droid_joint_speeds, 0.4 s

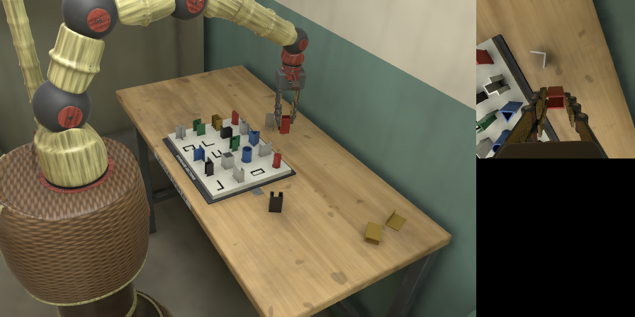R joints -12 26 52 43 0 58 -62, 722 147 96, 0 -1 -100, 96 -26 0, 33. Torso joints 270. Base. Camera 70 -939 876, 32 72 -61, 93 -37 4

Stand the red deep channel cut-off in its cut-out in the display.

[0.00, -0.02, -0.01, 0.01, 0.00, 0.02, 0.00, 0.82, 0.000, 0.000, 0.000, 0.000]
